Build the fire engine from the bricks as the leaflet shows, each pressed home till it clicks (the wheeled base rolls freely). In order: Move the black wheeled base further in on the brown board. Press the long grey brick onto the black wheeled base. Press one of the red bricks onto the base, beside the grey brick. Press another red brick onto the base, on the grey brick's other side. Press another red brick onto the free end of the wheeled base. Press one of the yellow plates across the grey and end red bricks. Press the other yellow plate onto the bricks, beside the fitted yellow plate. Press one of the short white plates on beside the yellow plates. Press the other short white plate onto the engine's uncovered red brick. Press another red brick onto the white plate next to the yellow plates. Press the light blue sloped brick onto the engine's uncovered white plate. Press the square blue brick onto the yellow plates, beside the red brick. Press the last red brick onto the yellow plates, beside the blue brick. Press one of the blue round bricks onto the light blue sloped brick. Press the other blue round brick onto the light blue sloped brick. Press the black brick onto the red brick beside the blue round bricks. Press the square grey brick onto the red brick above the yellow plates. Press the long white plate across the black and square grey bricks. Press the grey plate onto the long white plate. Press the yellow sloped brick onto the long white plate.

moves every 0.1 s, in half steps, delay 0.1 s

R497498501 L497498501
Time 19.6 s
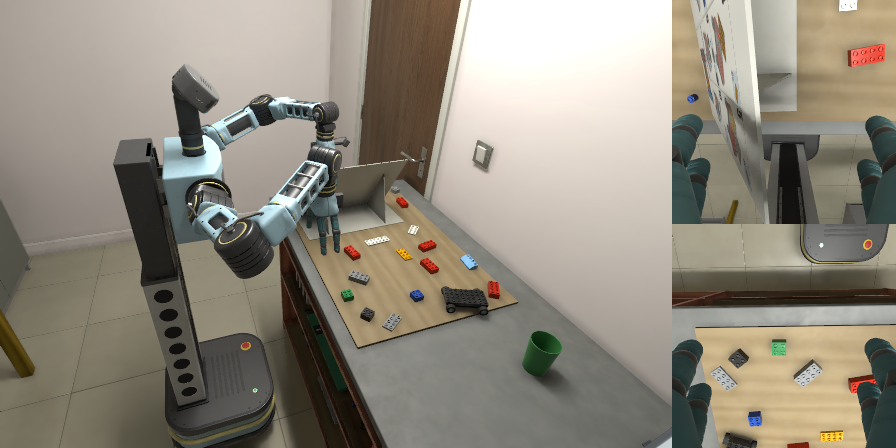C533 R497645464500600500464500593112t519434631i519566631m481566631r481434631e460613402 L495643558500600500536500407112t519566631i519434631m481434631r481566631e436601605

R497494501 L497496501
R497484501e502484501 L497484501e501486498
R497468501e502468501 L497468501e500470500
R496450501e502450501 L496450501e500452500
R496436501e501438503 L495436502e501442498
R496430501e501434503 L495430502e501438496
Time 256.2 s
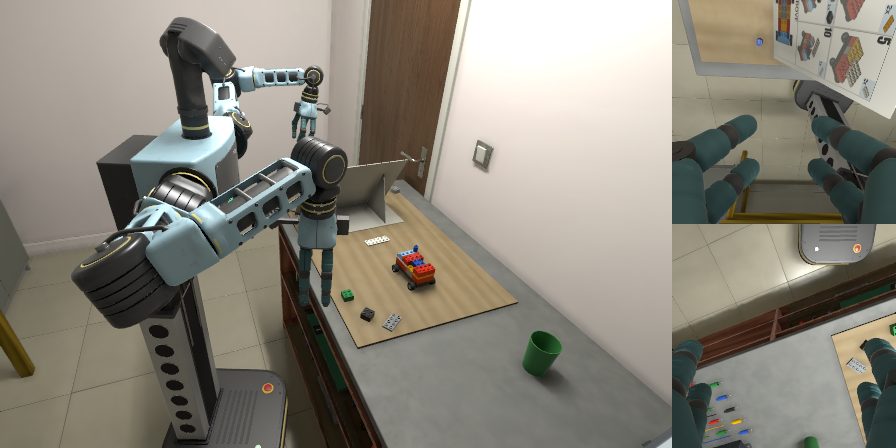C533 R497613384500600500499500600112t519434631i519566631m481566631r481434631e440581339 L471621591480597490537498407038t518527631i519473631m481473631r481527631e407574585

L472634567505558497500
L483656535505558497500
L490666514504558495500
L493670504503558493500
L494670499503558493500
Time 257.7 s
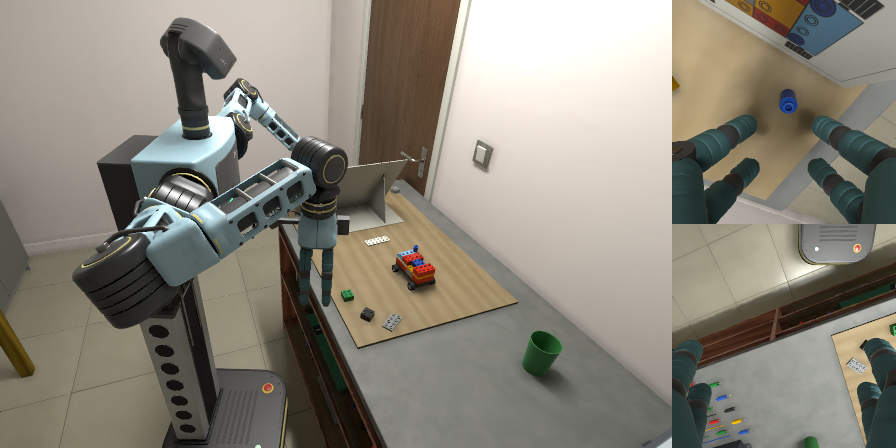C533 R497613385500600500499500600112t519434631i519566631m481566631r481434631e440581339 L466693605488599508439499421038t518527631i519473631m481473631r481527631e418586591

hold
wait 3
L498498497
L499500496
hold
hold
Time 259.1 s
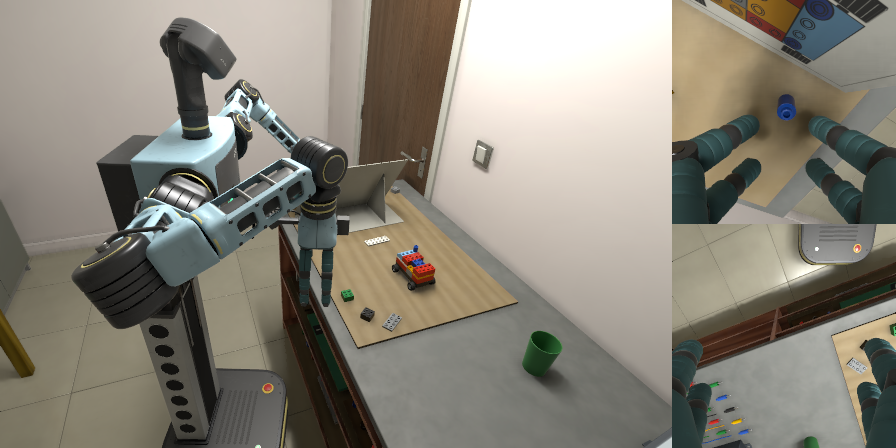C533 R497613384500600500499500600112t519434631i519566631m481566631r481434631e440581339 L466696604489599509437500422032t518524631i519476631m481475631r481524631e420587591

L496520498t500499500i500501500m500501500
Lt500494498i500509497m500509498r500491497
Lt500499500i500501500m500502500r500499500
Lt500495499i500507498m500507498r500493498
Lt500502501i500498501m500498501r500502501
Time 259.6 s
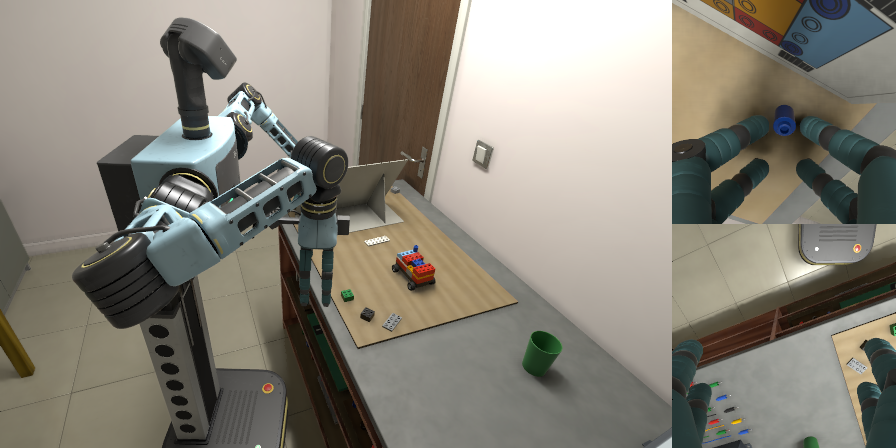C533 R497613385500600500499500600112t519434631i519566631m481566631r481434631e440581339 L466701604489599508438500422021t518519630i519482630m481481630r481517630e421589591

Lt500501501m500499501r500503501
Lt500497501i500502501m500502501r500498501
Lm500503501
L499498498t500495500m500504500r500495500
Lt500494500i500504500m500504500r500495500
Lt500497500i500502500m500505500r500495500
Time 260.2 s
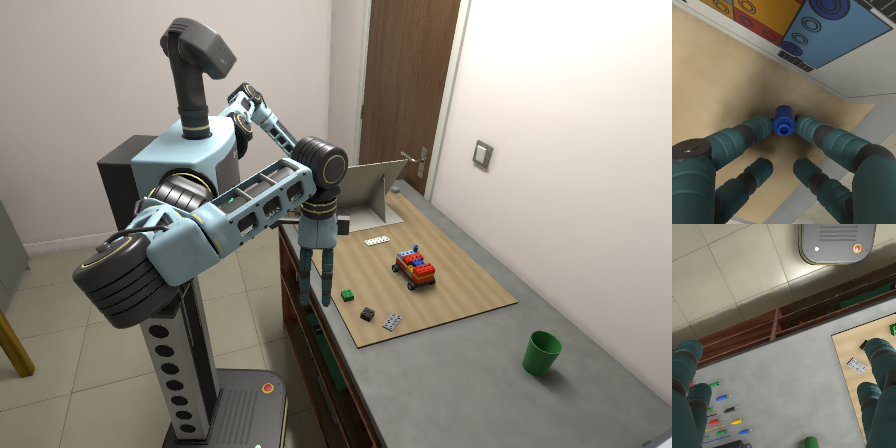C533 R497613385500600500499500600112t519434631i519566631m481566631r481434631e440581339 L466701604489599508438500422014t518515631i519485631m481484631r481514631e421589591

Lt500500499i500499500r500495500
Lt500501499m500504500r500495500
L498492501m500505500r500495500
L497482499i500501500m500505500r500495500
L497466499m500505500
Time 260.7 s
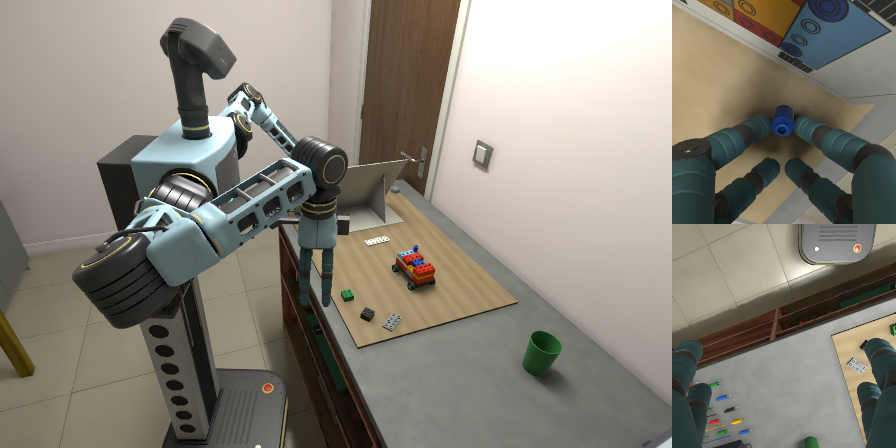C533 R497613384500600500499500600112t519434631i519566631m481566631r481434631e440581339 L466701604489599508438500422015t518514631i519484631m481489631r481508631e421589591

L499450498503498501500m500501500r500499500e475478495
L497430499503492501500t500494498i500509497m500508496r500492496
L499412498500484500500t500490496i500516493m500515492r500485492
L497388499500474500500t500487495i500520491m500519490r500480489
L499368498500464500500
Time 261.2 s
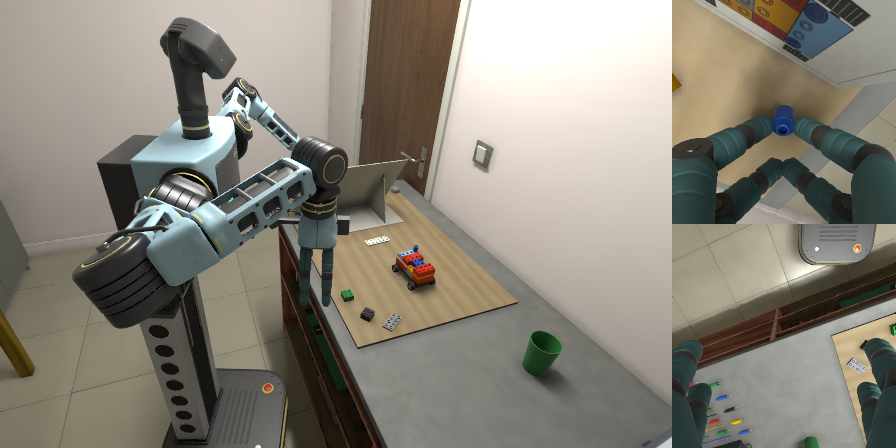C533 R497613385500600500499500600112t519434631i519566631m481566631r481434631e440581339 L466691604489599509441501420011t518513630i519486631m481493631r481505631e416584590

L497352499500458500500r500482490
L497342499498456501500e446456473
L497336499498454501500e449466474
L498334497498454501500
L500336493498454501500
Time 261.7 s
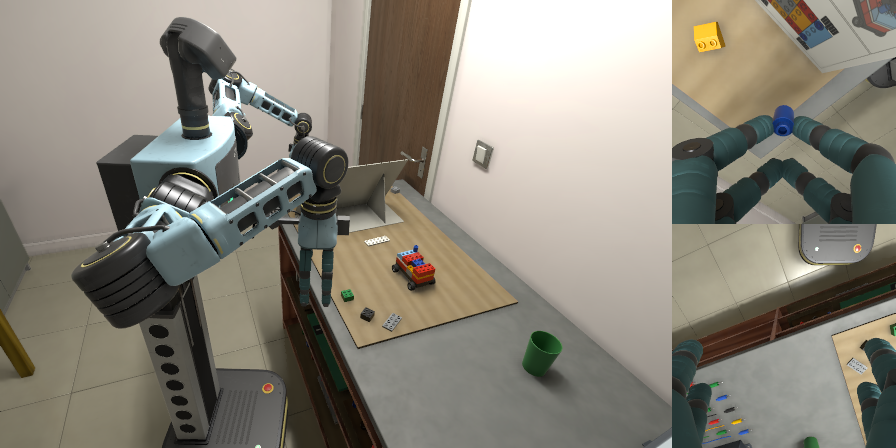C533 R497613384500600500499500600112t519434631i519566631m481566631r481434631e440581339 L466666604488599506461501408010t518512630i519486630m481494630r481504631e406575585

L507340481498454501500
L522356454498454501500
L541380425498454501500
L560420395498454501500
L571454376498454501500
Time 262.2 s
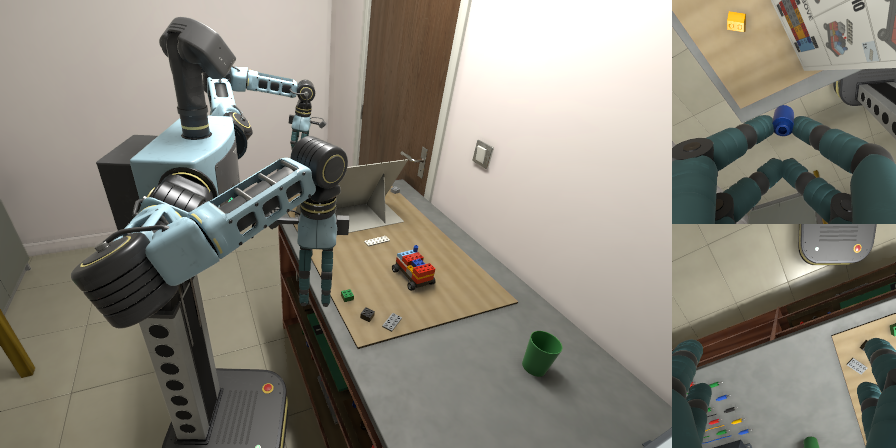C533 R497613385500600500499500600112t519434631i519566631m481566631r481434631e440581339 L469633599487599501493501400010t518512630i519486630m481494630r481504631e402570582

L578480364498454501500
L578494361499454498500
L571500369499454498500
L563504381499456498500
L551510404497460499500
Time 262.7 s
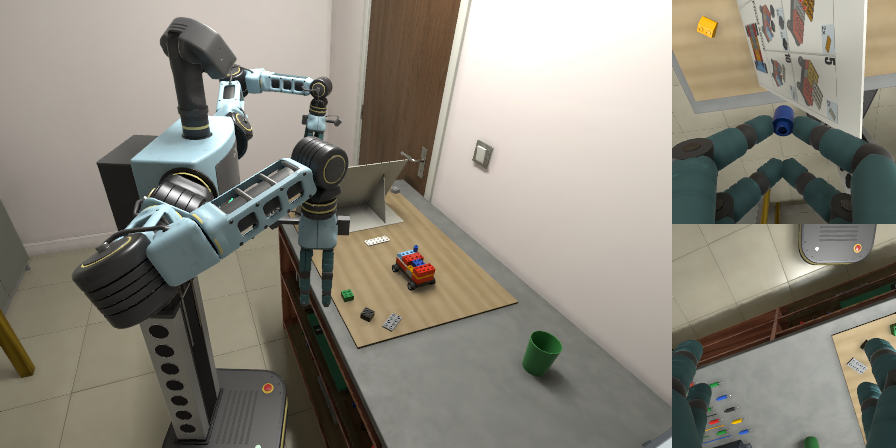C533 R497613384500600500499500600112t519434631i519566631m481566631r481434631e440581339 L484628574486599498523501403010t518512630i519486630m481494630r481504631e416575588

L539514426496466498500
L525512455496476498500
hold
hold
hold
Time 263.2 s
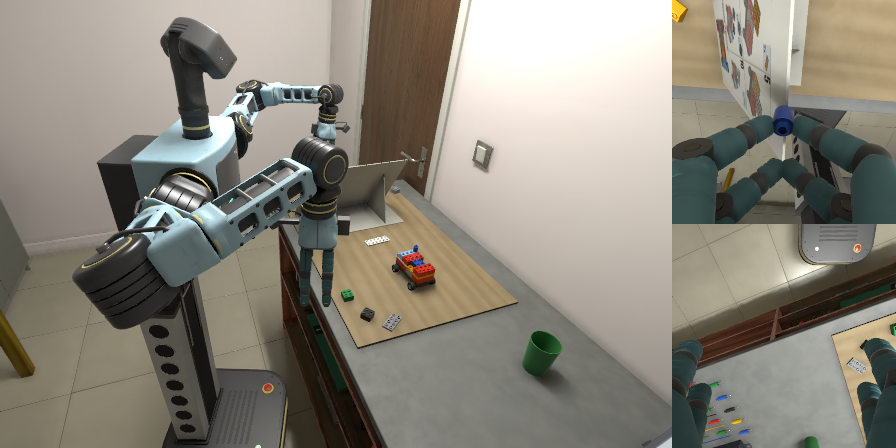C533 R497613384500600500499500600112t519434631i519566631m481566631r481434631e440581339 L492630560488599494543500410010t518512630i519486630m481494630r481504631e428586591

L496500498
hold
hold
hold
B498503494
B495508484
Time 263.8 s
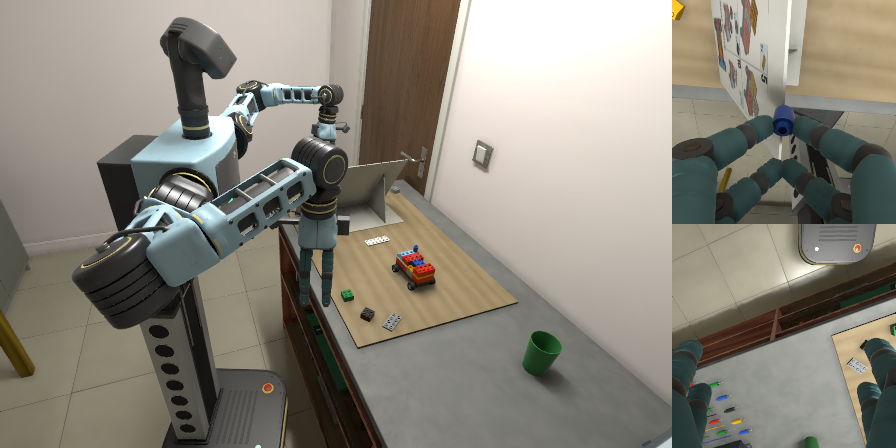C533 R497613384500600500499500600112t519434631i519566631m481566631r481434631e440581339 L492630560488599494544500410010t518512630i519486630m481494630r481504631e428587591

B491514472
B488520461
B485525450
B482530440
B480534433
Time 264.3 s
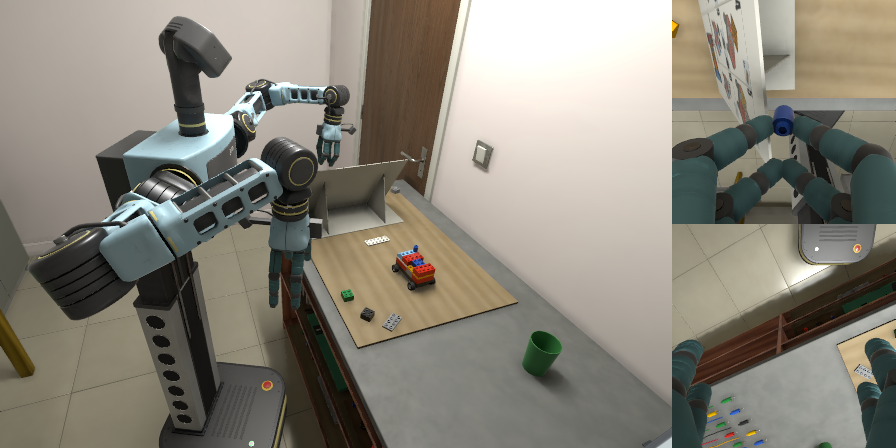C533 R486613383500600500508500600112t519434631i519566631m481566631r481434631e421581344 L496629558487599495536500407010t518512630i519486630m481494630r481504631e437586596

B479538427
B478540422
B477541419
B476542418
B476542419
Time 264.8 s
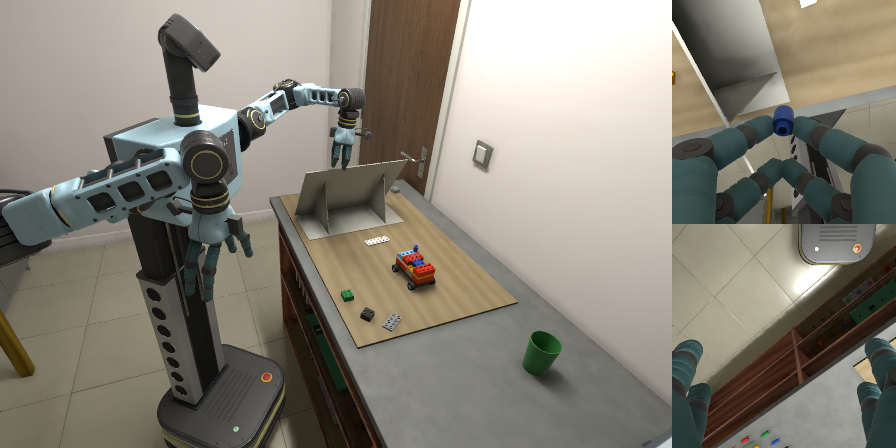C533 R449613386500600500536500593112t519434631i519566631m481566631r481434631e380581365 L509630551486599499508500400010t518512630i519486630m481494630r481504631e461587604

B477540421
B479538425
B481535431
B482531439
B484526448
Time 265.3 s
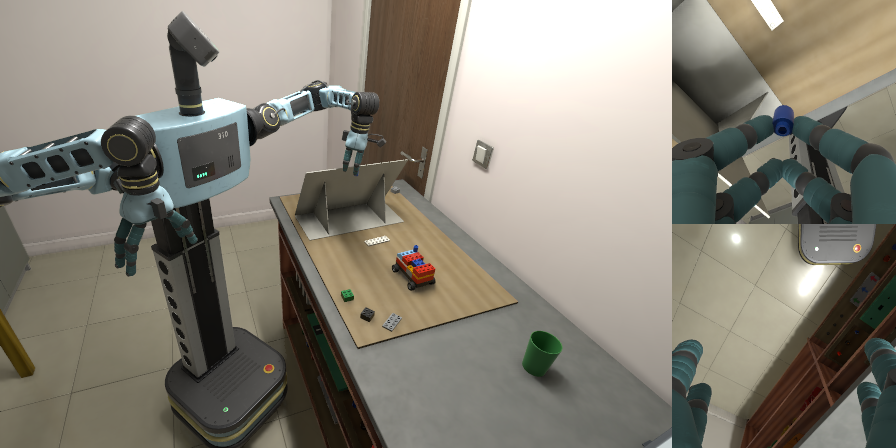C533 R416613400500600500560500580112t519434631i519566631m481566631r481434631e343581398 L519630542487599502480500402010t518512630i519486630m481494630r481504631e488587605

B487521458
B491515470
B494509481
hold
hold
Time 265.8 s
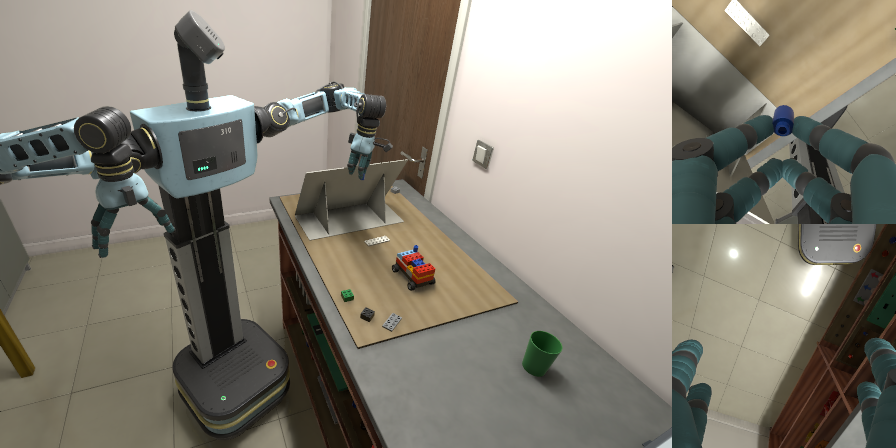C533 R402613410500600500570500571112t519434631i519566631m481566631r481434631e329581418 L523630537487599504467500406010t518512630i519486630m481494630r481504631e501587603

hold
hold
hold
hold
hold
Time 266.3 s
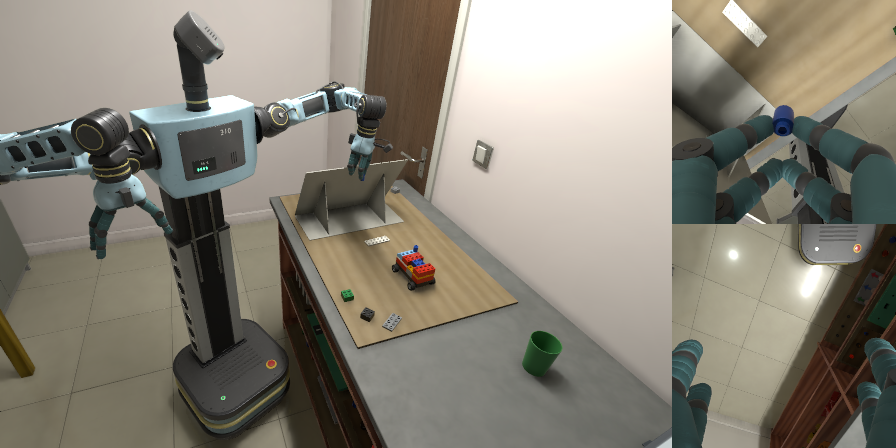C533 R401613409500600500571500570112t519434631i519566631m481566631r481434631e329581418 L523630536487599505466500406010t518512630i519486630m481494630r481504631e501586603

hold
hold
L517520485
L539544469
L565574449e555640427
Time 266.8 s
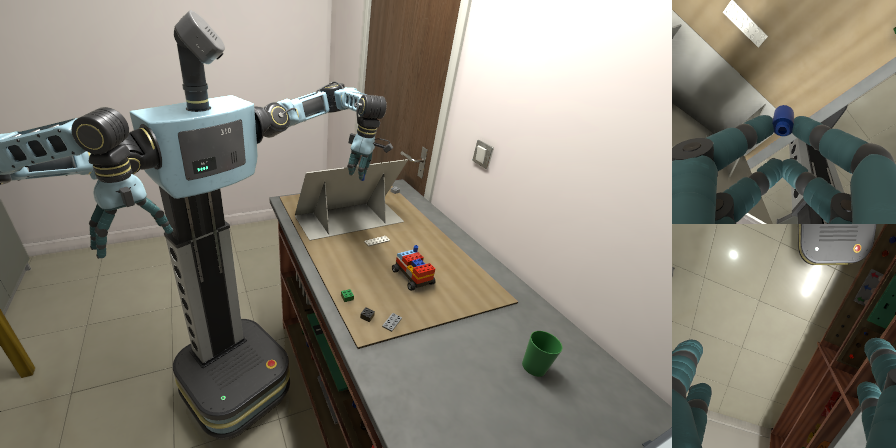C533 R401613409500600500571500570112t519434631i519566631m481566631r481434631e329581418 L523630535487599504466500406010t518512630i519486630m481494630r481504631e501588603

L584594432e551624412
L595606420e545596401
L598612415e543566392
L600612413e536556387
L600612415501502496500
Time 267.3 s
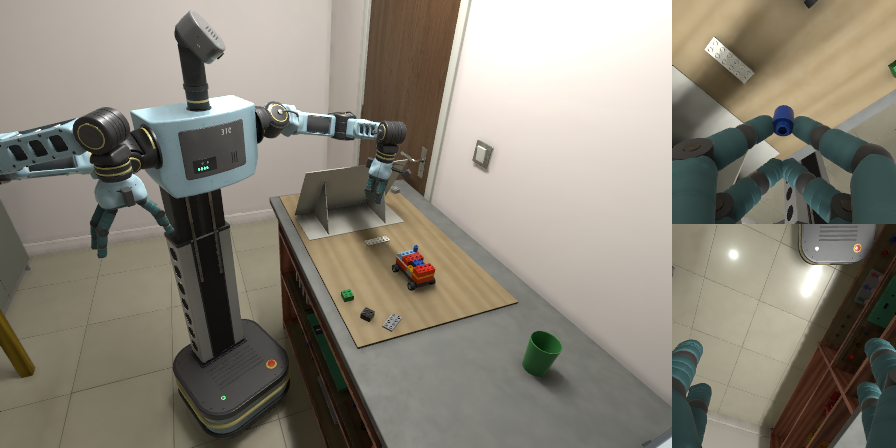C533 R402613409500600500571500570112t519434631i519566631m481566631r481434631e329581419 L537645525485599504467499406010t518512630i519486630m481494630r481504631e511610587

L594608422
L584604431
L565592447
L546576464
L526550481
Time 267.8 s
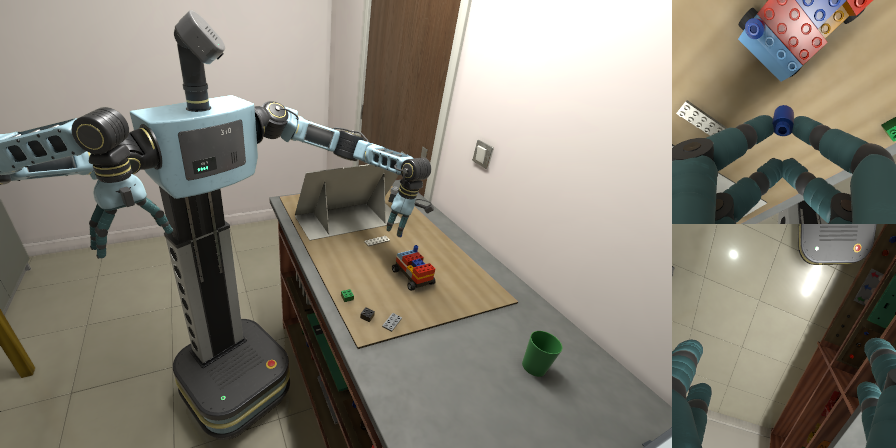C533 R401613409500600500571500570112t519434631i519566631m481566631r481434631e329581419 L557668508485599505466499406010t518512630i519486630m481494630r481504631e515618564

hold
hold
hold
hold
hold
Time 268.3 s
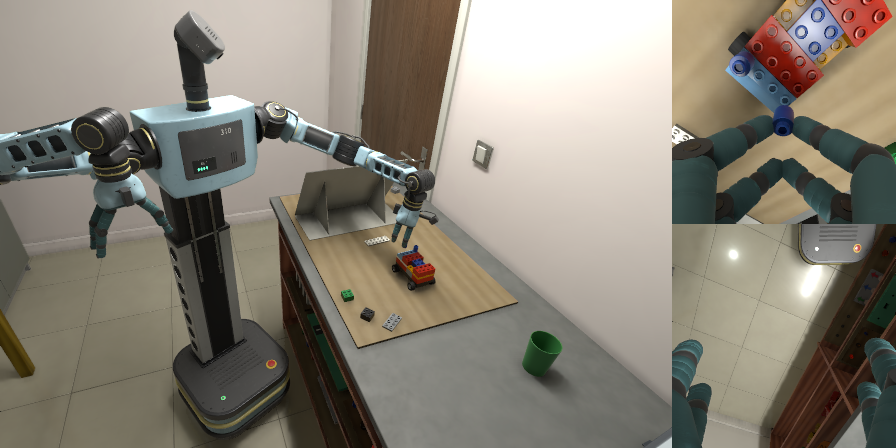C533 R401613409500600500571500570112t519434631i519566631m481566631r481434631e329581419 L560675506487599505466500406010t518512630i519486630m481494630r481504631e515620559

L498510498505500497500
L496520497509500496500
L497528495509498496500
L496528497
L498522500
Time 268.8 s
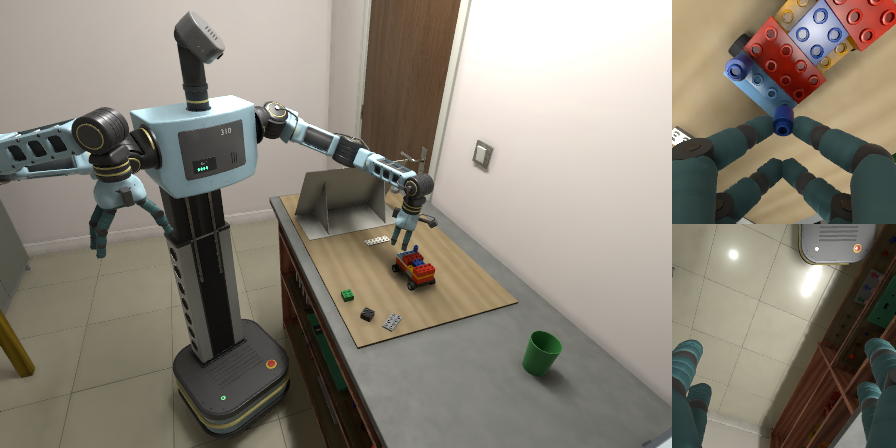C533 R401613409500600500571500570112t519434631i519566631m481566631r481434631e329581419 L560678505488599508466504406010t518512630i519486630m481494630r481504631e515620557

L498516502
L498510502
L498506502
L498504502
L498504502
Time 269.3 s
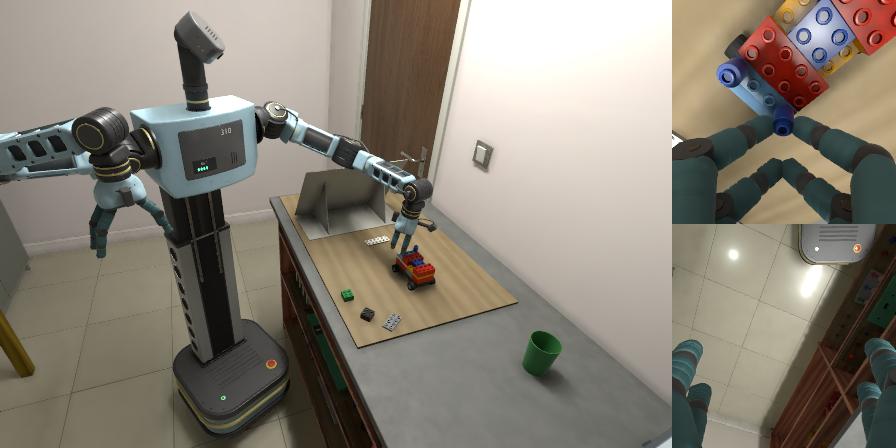C533 R401613409500600500571500570112t519434631i519566631m481566631r481434631e329581419 L560681505489599509467505406010t518512630i519486630m481494630r481504631e514621557

hold
hold
hold
hold
hold
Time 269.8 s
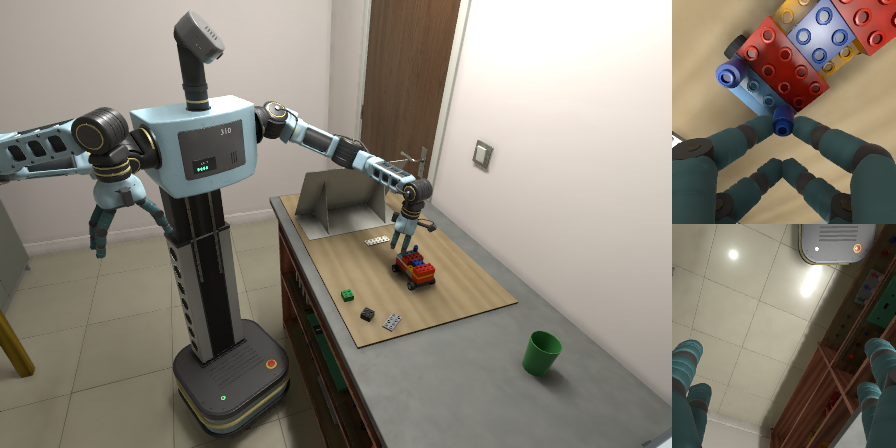C533 R401613409500600500571500570112t519434631i519566631m481566631r481434631e329581419 L560681505489599509467505406010t518512630i519486630m481494630r481504631e514622557

L498498502498500500500
L498494502498500498500
hold
L497498504
hold
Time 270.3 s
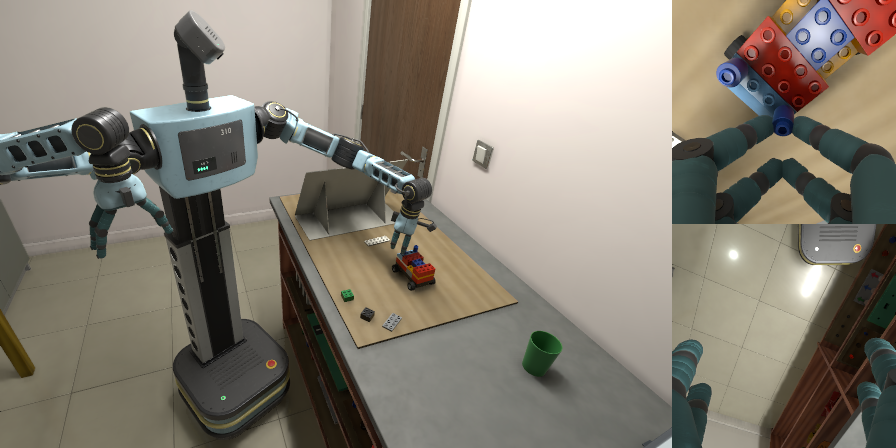C533 R401613409500600500571500570112t519434631i519566631m481566631r481434631e329581419 L560681505490599508467504406010t518512630i519486630m481494630r481504631e514622557

L495504503
hold
L498504502
hold
hold
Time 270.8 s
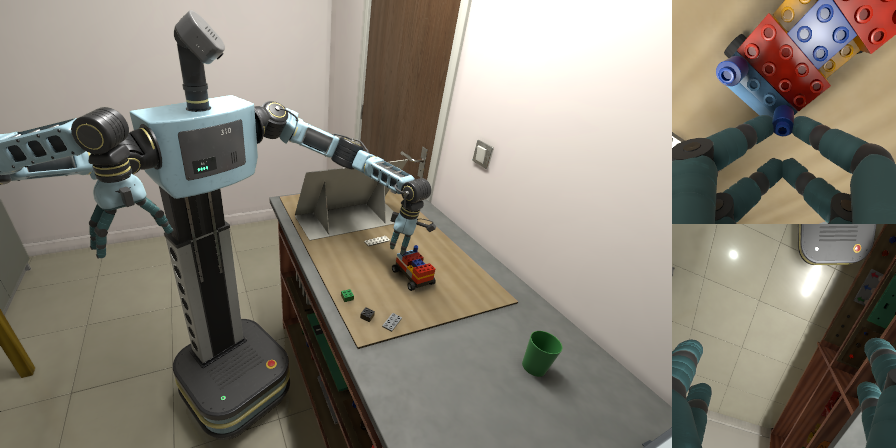C533 R401613409500600500571500570112t519434631i519566631m481566631r481434631e329581419 L560681505490599508467504406010t518512630i519486630m481494630r481504631e514622558

hold
L500506502502500500500
L500508500
L500512500504500501500
L500514500
